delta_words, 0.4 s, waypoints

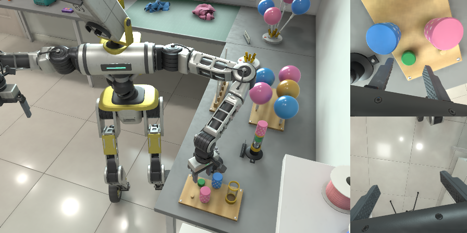R -598 711 744, 0 100 0, 100 0 3, 110. L 101 962 645, 0 100 1, -85 0 -53, 54. Base. Camera 1030, 0 70 72, 100 1 0

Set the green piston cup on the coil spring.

R right 0 L right 1 down 41 near 1 ccw 1 B500500500
